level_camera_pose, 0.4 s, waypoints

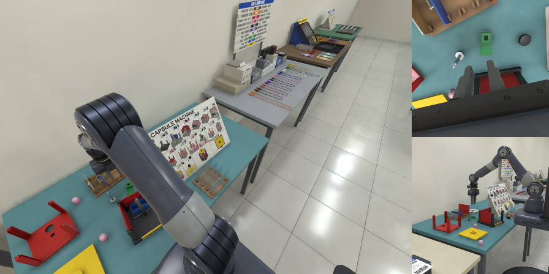R -406 647 421, 1 100 -1, 74 0 67, 25. Base. Camera 1560, 0 70 72, 100 0 0
R398662355501600499574500567025 B500500500

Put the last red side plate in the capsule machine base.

R381664392501600500567499574025
